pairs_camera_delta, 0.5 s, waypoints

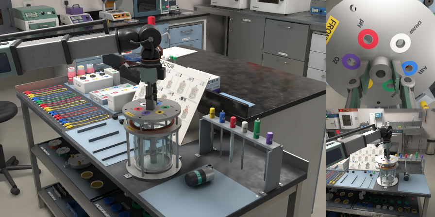R -39 -17 1292, 1 92 39, 23 -38 90, 31. Base. Camera 1501, -2 -93 -38

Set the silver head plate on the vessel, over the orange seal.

position x=+0 y=+11 z=+4 grip=-10
